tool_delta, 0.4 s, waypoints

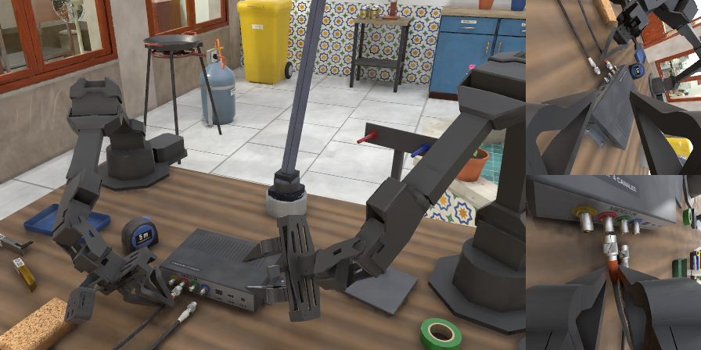R -170 552 598, 69 72 -4, 66 -66 -37, 9. L -18 459 564, -74 50 45, -12 -76 64, 38. Camera 575, 0 45 89, 100 0 0

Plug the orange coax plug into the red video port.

R501503498500501500491 L500500500500500500500
